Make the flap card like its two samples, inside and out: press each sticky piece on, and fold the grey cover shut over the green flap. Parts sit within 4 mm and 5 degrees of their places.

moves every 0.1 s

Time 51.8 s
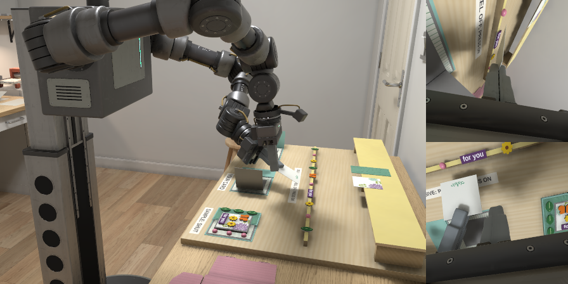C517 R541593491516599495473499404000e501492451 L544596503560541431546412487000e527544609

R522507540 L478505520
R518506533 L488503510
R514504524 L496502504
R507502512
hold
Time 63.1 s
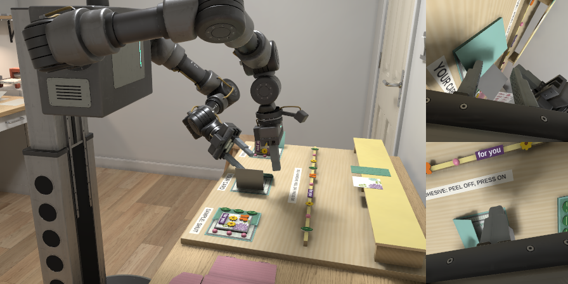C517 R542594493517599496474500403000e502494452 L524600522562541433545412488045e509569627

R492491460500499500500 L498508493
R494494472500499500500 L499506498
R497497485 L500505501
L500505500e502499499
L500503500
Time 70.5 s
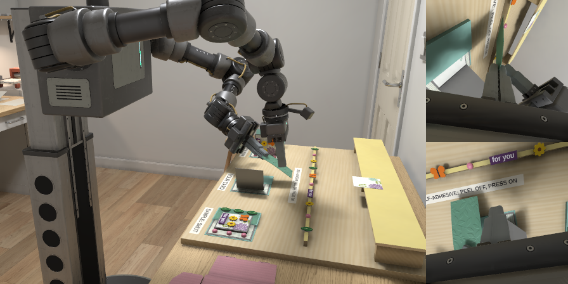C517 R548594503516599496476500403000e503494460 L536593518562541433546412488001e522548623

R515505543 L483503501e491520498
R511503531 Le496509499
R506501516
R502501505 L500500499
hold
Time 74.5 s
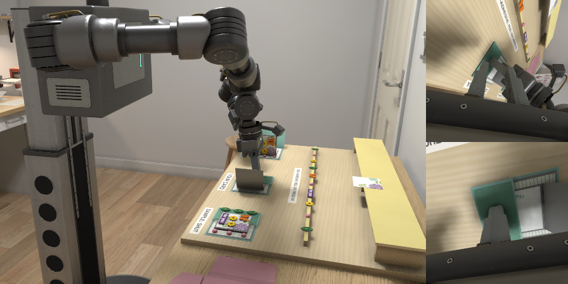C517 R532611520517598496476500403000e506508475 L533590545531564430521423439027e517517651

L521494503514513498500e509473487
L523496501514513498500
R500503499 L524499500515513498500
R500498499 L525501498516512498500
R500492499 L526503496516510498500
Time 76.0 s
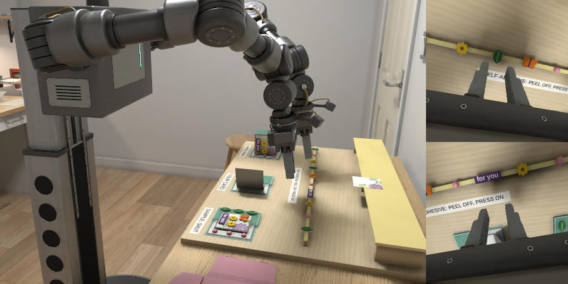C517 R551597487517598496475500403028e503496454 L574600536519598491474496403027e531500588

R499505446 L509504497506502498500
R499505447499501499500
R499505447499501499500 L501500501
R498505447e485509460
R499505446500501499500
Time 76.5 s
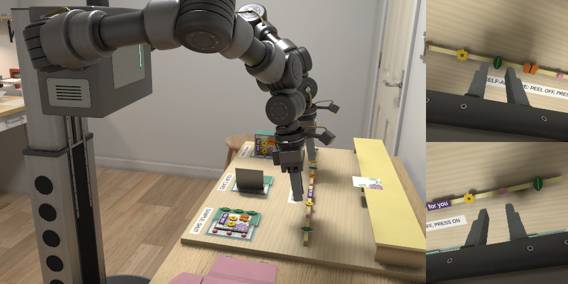C517 R550599459519598495474500403028e496498434 L576601535520598494473500404027e531502583

R499505447500501499500
R499504458e486508473
R499502470e489511479
R500501484
hold
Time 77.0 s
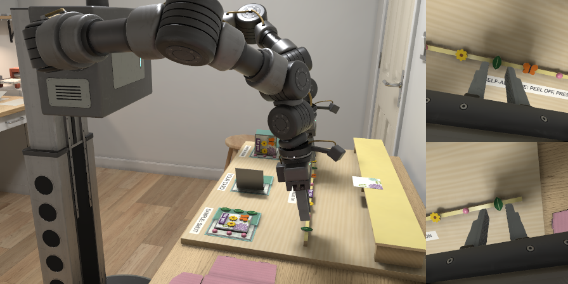C517 R550601443520598495473500404028e490502421 L576601535520598494473500404027e531502583

hold
hold
hold
L502506499
L504512497
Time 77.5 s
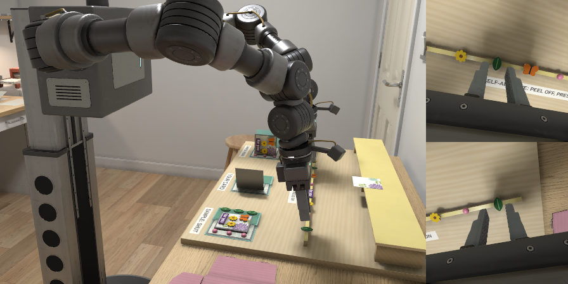C517 R550601443520598495473500404028e490502421 L576602535520598494473500404027e531503583

L505514497
L505513497
L503511499e500514497
L502508500e500514501
L501505501
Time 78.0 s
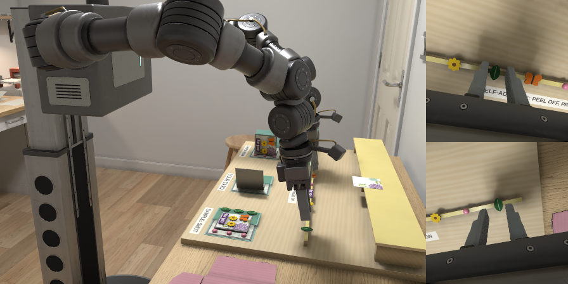C517 R550601443520598495473500404028e490502421 L578608534520598494473500404027e531509581

hold
hold
R499500499
L499500500500500500480
hold
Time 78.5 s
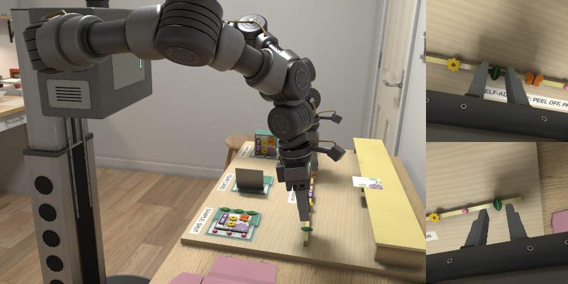C517 R550601443520598495473500404028e490502420 L578608534520598494473500404020e531510581

hold
hold
hold
hold
L499494499
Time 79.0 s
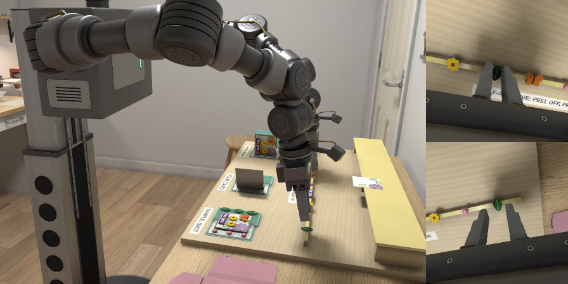C517 R550601443520598495473500404028e490502420 L578608534520598494473500404014e531510581

L496485498
L487481492
L471486483
L460492475500499500500
L454495472
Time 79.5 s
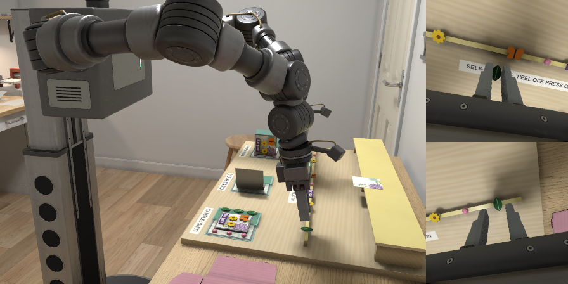C517 R550601443520598495473500404028e490502420 L566602526521598494474500403014e531505580

L459497475501499501500
L467499480501499501500
L479499487
L490500494
L498500499
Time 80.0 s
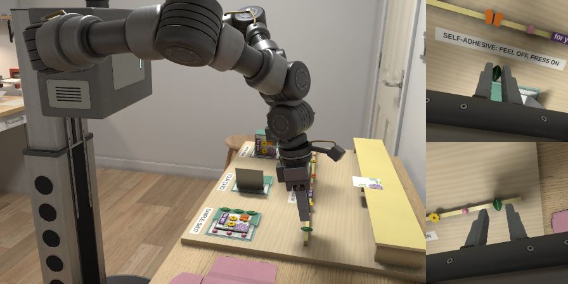C517 R550601443520598495473500404028e490502420 L554601519520598496475501403014e529504574

L500500501499500500500
hold
hold
L487506503
R500501500 L473512507
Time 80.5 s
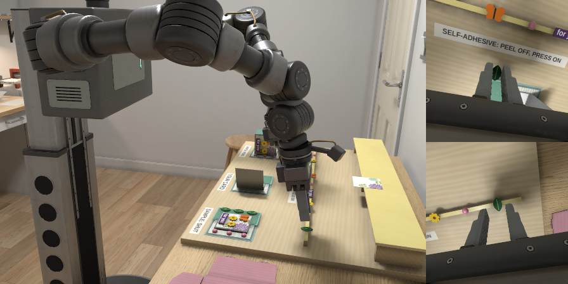C517 R550601443520598495473500404028e490502420 L550603520520598495475500403014e529504576

R502506499 L467515509500499500500
R505511499 L471513508
R505513498 L482513505e500506497
R505513498 L493512502
R504511498500501499500 L499509500
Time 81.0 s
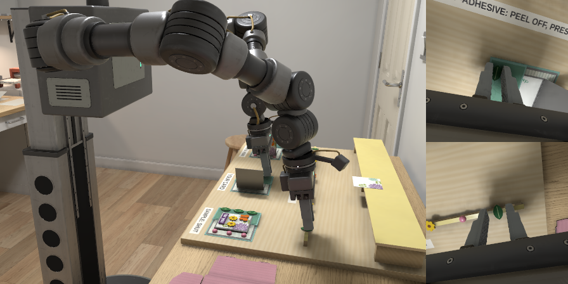C517 R552607442520598495473500404028e491506422 L540609522520598495476500403014e530508577

R501510499 L500506500
L501502500
R500501501
hold
R500500501500500500479 L500500500500500500510
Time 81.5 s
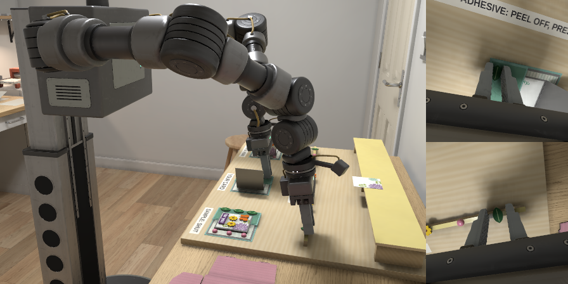C517 R553608442520598494473500404028e492508422 L541610522520598495476500403014e530509577

L500500500500500500505
hold
L499500500
hold
hold
R500499500 L500499500
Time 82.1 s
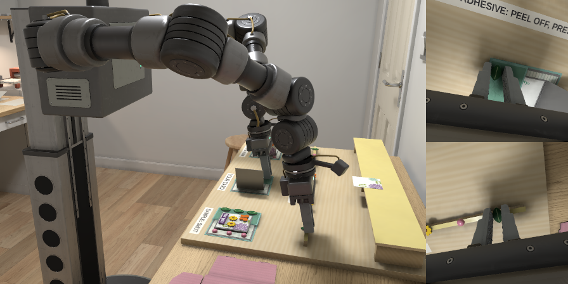C517 R553608442520598494473500404015e492508422 L540610522520598495476500403019e530509577

R500492500 L502497500
R500485500 L504494499
R499482500
R499484500 L501497500
R500490499
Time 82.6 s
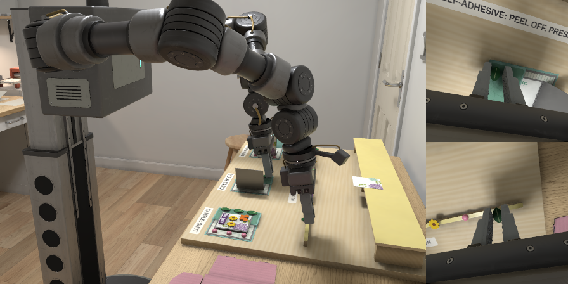C517 R552602442520598494473500404015e491504422 L541609522520598495476500403019e530508577

hold
hold
L500500500500500500480
hold
hold
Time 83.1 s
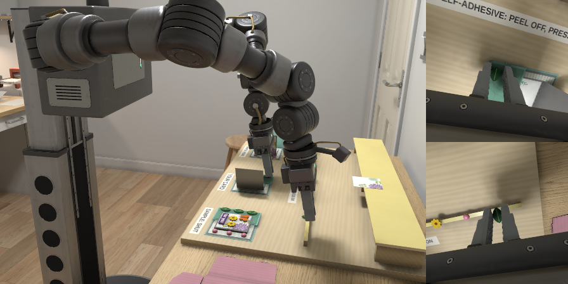C517 R553601442520598494473500404015e491503421 L542609522520598495476500403017e530508577

hold
hold
hold
L500501500
L500503500
L500505500
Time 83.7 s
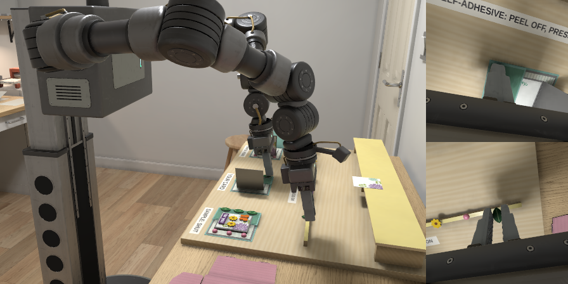C517 R553601442520598494473500404015e491503421 L542609522520598495476500403000e530508577

L500504500
hold
R500500500
hold
hold
R500500514
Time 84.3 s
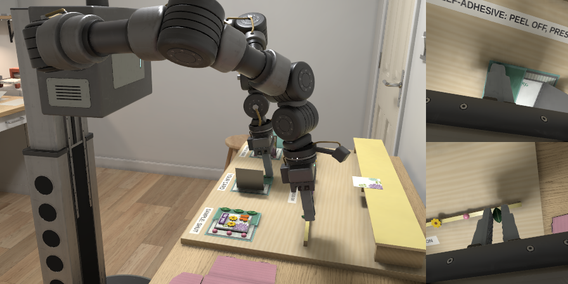C517 R552601442520598494472500404015e491503421 L542610522520598495476500403000e530509576

R500500529500499500500 L500500501
R501500544 L500495501
R501499553e516498530 L501490502500500500528
R500499557e517497535 L504483505
R500499557500499500500 L509481512
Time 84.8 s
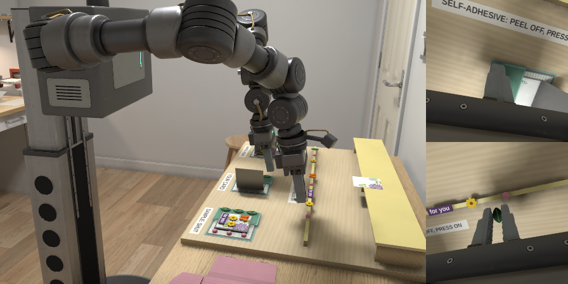C517 R552601466520598494473500404015e497503433 L543605523520598495476500403004e530506578

R500500557 L519486525
R500500556 L528494536
R500500557500499500500 L534498543500501500500
R500500557 L535499543
R500500556 L534498543
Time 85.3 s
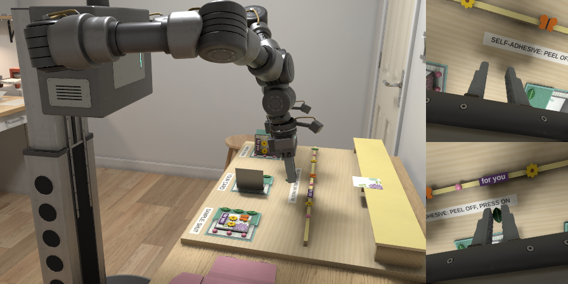C517 R552601492520598495475500403015e504505454 L556602540520598495475500403028e532503595

R500500554 L533498541e500497532
R500500545 L533498542500501500500e499496529
R500500533500499500500 L533499541e498497527
R500500517 L533499542
R499500506 L533499541
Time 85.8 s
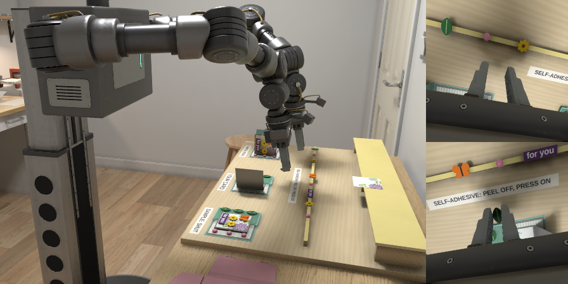C517 R552601513520598495476500403015e506507472 L575601564520598494474500403028e531501610

L534498541
L532498540501501500500e498509518
L526499534
L519500525
L510499513500500499500
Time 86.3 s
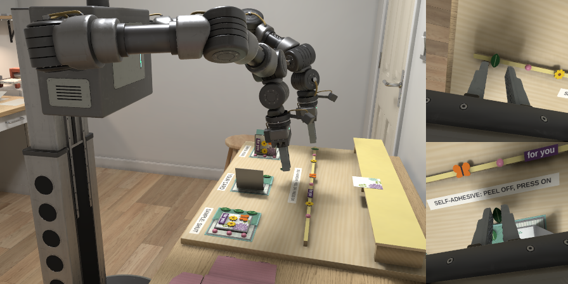C517 R552601513520598495476500403015e506507472 L588601581520598495473500404028e531505618

hold
L500499499
hold
L500500500
R495502503
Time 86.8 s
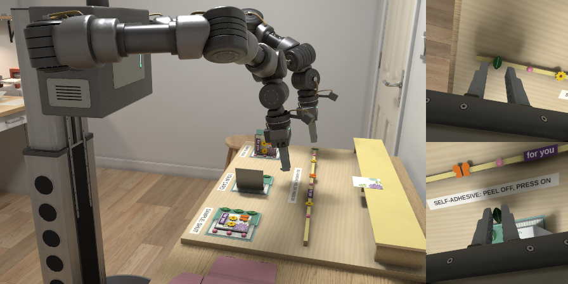C517 R552601513520598495476500403015e506507472 L589601582520598495473500404028e530505618

R484505509
R471508516
R462510522e500502506
R461511523 L501503499
R469509519500501500500 L503509498
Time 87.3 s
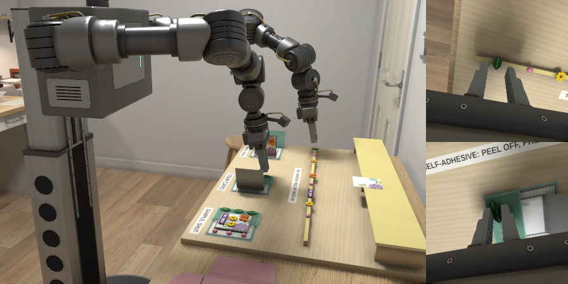C517 R536606522521598495476500403015e506508474 L589602581520598495473500404028e531505618

R479509512 L505513497
R491511505 L506514497
R498511501 L505512497
R500508500 L502511498
L501507500
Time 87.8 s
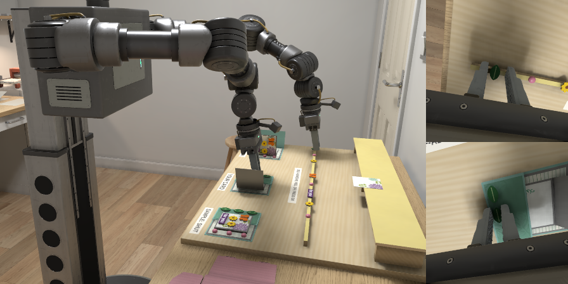C517 R533610524520598495475500403015e506512476 L591608580520598495473500404028e532510614

hold
R500500500 L500500500
R500500500500500500510 L499500500500500500479
R500500500500500500505
L500500500
hold
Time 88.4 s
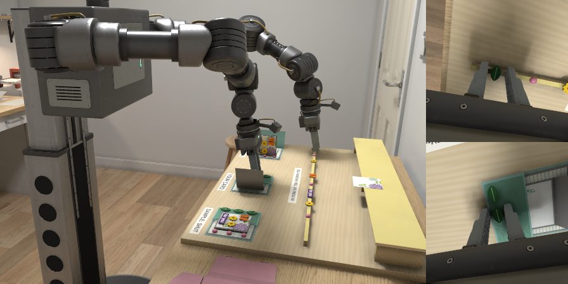C517 R533610524520598495475500403020e506513477 L591608580520598495473500404028e532511614

hold
hold
hold
hold
L500498500
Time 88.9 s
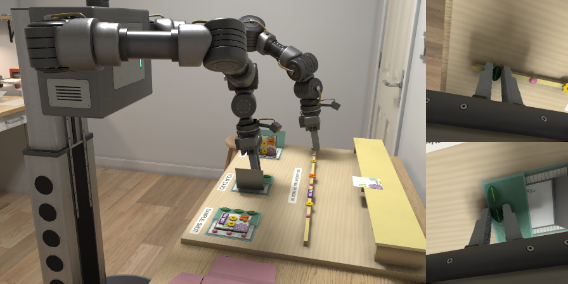C517 R533610524520598495475500403020e506513477 L591608580520598495473500404014e532511614

R501497499 L500492500
R503494499 L500485500
L499482500
L499483500
L500490500
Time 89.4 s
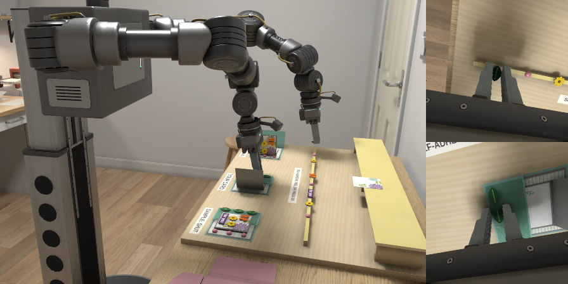C517 R533609524520598495475500403020e506511476 L591601580520598495473500404014e531506616

hold
hold
R500499500500500500480
hold
hold
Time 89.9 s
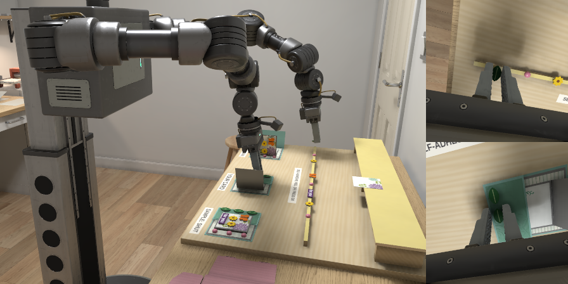C517 R533609524520598495475500403012e506511476 L591601580520598495473500404014e531506616

hold
hold
hold
R500501500
R500503500
R500505500
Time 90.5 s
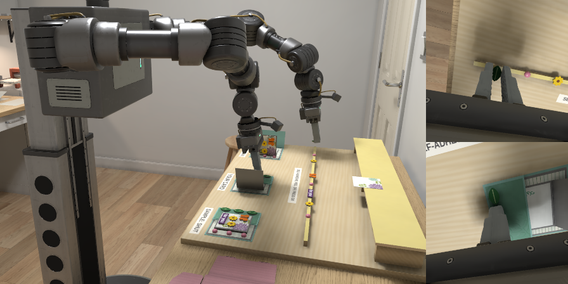C517 R534609524520598495475500403000e506512476 L591601580520598495473500404014e531506616

R500504499
hold
hold
L493500488
R499500499 L485500475
R499495499 L477499461
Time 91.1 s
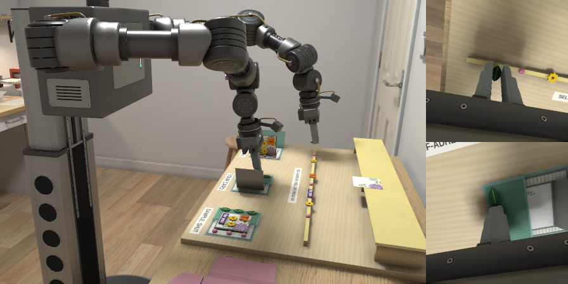C517 R534610524520598495475500403000e506512476 L588601576520598495473500404014e531506614

R500489498 L473499455500499500500
R504482494 L470499451
R508479486500500501500 L469500452e502497473
R515482472500500502500 L469500452e501496469
R521487459501499502500 L470500451
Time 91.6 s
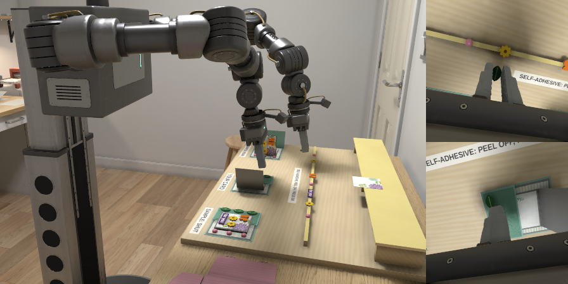C517 R536602520520598495475500403000e506506471 L575601554520598495474500403014e532504602

R519493449501500502500 L470500450
R513495445 L470500450500499501500
R502497445500500501500e492492456 L469500451
R492499450e489493454 L471499454
R480500463e489495461 L476499461
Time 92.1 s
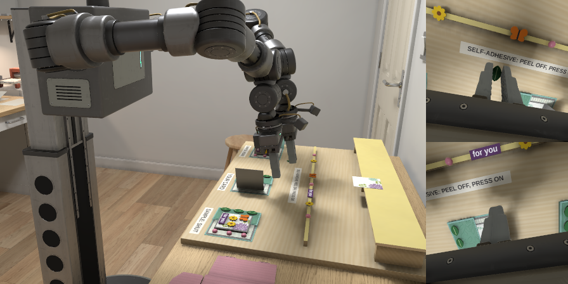C517 R542599494517598496475500403000e502502448 L560601529520598495475500403014e531505583

R472502479e491498472 L482500471
R473501496e496498489 L490500485
R477501507 L496500496
R485501508
hold
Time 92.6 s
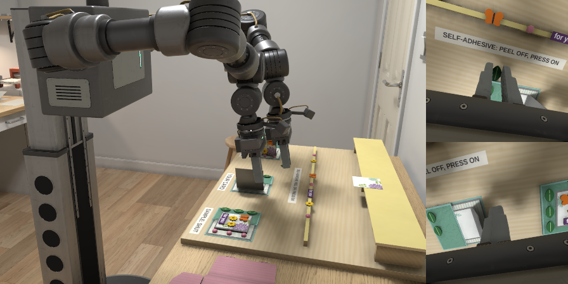C517 R529600488517598496475500403000e500502441 L553601519520598495475500403014e530506576

R499500500
hold
L500500500
L495501502
L485503504
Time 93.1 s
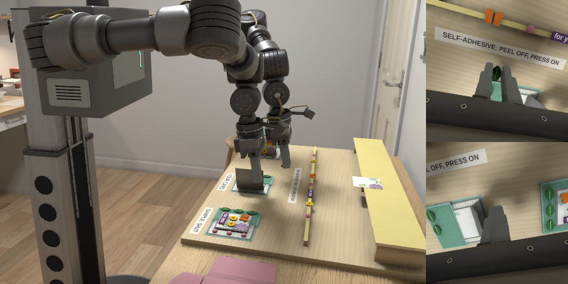C517 R529600488517598496475500403000e500502441 L553601519520598495475500403014e530506576

L472506507500499499500
L461508510
L456508511
L454508512
L459508511500499501500
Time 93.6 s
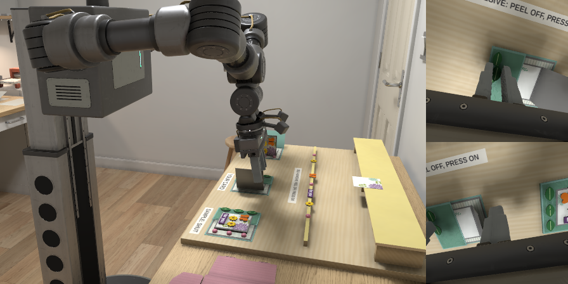C517 R529600488517598496475500403000e500502441 L534605523521598495476500403014e531508579

L468507508
L480507505e499502495
L491509502e499503495
L498510501e500506498
L500508500
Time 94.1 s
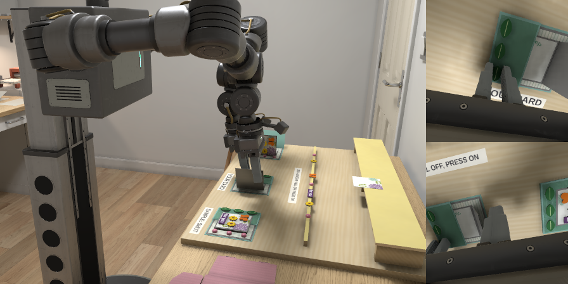C517 R529600488517598496475500403000e500502441 L524609526520598495477500403014e530511578

L500504500
hold
L500500500500500500510
L500500500500500500505
hold
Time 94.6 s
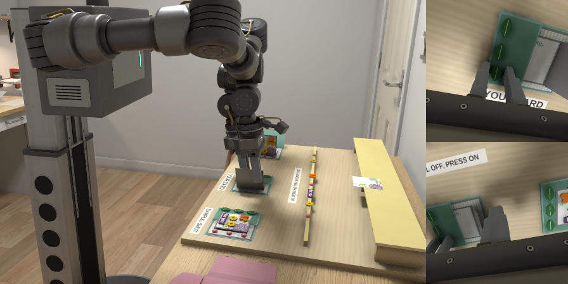C517 R529600488517598496475500403000e500502441 L524610526520598495477500403024e530512578

hold
hold
hold
L501498500
L503495500
L503494500
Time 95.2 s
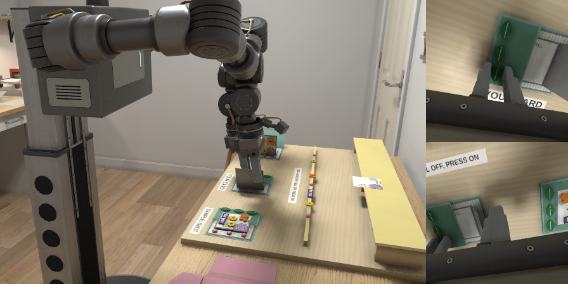C517 R529600488517598496475500403000e500502441 L525609526520598495477500403019e530512578

hold
hold
L500500499500500500480
hold
L500500500
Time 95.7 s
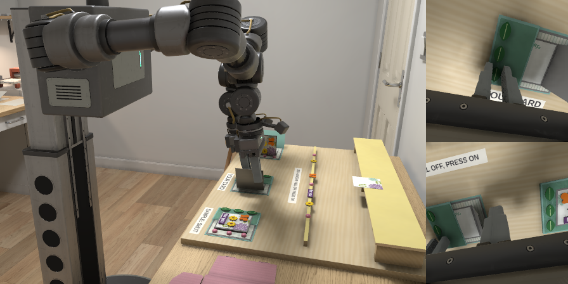C517 R529600488517598496475500403000e500502441 L525609526520598495477500403015e530511578

hold
hold
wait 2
L500503500
L500505500
L500504500
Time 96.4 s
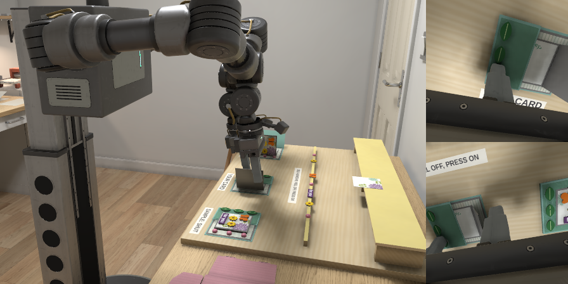C517 R529600488517598496475500403000e500502441 L525610526520598495477500403000e530512578

hold
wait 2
L500500500
L500495500
R501500502 L500489500
R502499509 L504481502497498500500
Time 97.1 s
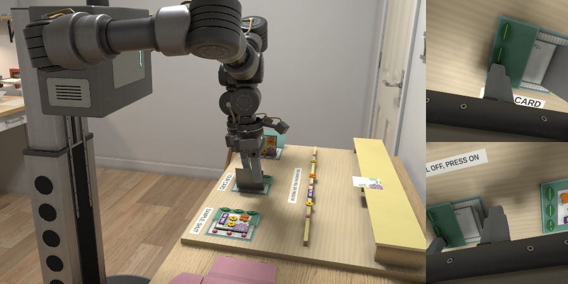C517 R529600488517598496475500403000e500502441 L526608526520598495477500403000e530510578

R503499518 L509475503494496500500
R504499524 L517477507490492500500
R506500525 L523481509486489500500
R506503524 L526485510484488501500
R505507523 L526486509483488501500
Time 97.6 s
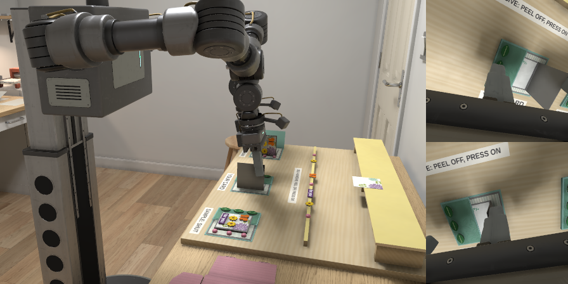C517 R532600499517598496475500403000e503503451 L534597529522596480491481402000e533506597

R504511521 L526487509484489501500
R503515521 L527487508484488500500
R504514517 L527488506483488501500
R503511515 L526488503483488501516
R501509511 L524489499484488500500e495511530
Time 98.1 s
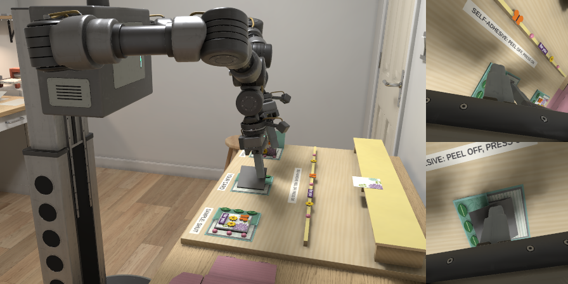C517 R533606509517598495475500403000e505508461 L548591532527587458512454412003e530511620

R500507508 L524490494484488500500e495510522
R501507506 L524491490484488500500e495514516
R501508506 L525493487484488501500
R501508504 L524494482483488501500
R500508501 L524496477483488500500
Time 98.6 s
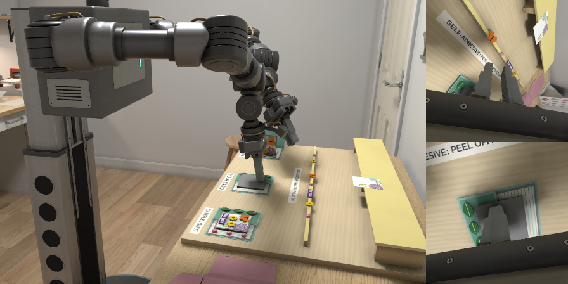C517 R534610512517598496475500403000e505511465 L561586527537573442529432433016e528519628

R500505500 L523497471484488500500
L523498467484488500500
R500497499 L522498466484488500500
R500491498 L522498467483488500500
R501481493e499482493 L522498467483488500500
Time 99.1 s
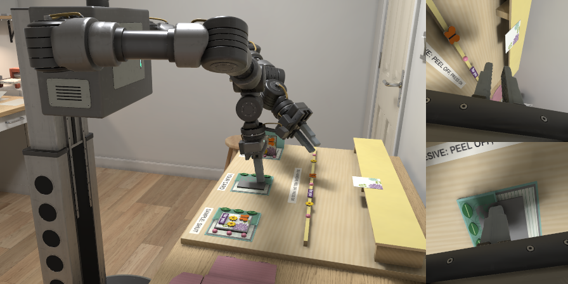C517 R534609512517598496475500403000e505511465 L573585511550555433541417463016e528533620

R502473485 L522498467484489500500
R505473468 L518499472487491500500
R507477453 L512499478490493500500
R509479445 L507500487494495500500
R508480447
